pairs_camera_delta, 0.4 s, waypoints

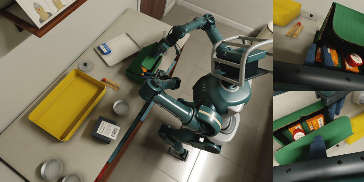R 123 -223 1135, -54 50 68, -45 51 -74, 0. L 54 -104 1165, -85 -27 44, 45 -80 38, 16. Base. Camera 1071, 5 -48 -88

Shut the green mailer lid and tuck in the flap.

R: position x=+0 y=+0 z=+1 rotation rx=+0.0 ry=+0.1 rz=+0.0 grip=+1 | L: position x=-36 y=+32 z=-33 rotation rx=-4.0 ry=+9.4 rz=-2.0 | base forward=+0 left=+0 turn_left=+0.0
